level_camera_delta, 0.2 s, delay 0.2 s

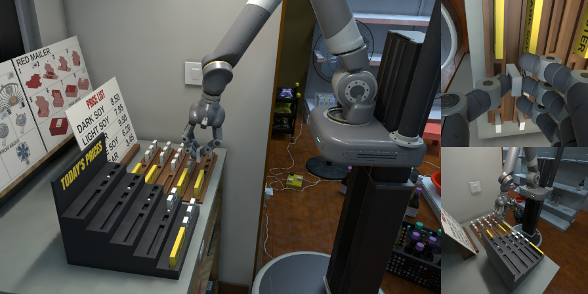R -48 564 1070, -18 98 5, -97 -18 13, 9, tips 0 -16 176, 30 14 178, 0 17 178, -30 14 178. Base. Camera 1541, 2 46 89, 100 -4 0

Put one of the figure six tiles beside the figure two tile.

R475480401504501500491t500503499i500500500m500497499r500501500 B500500500
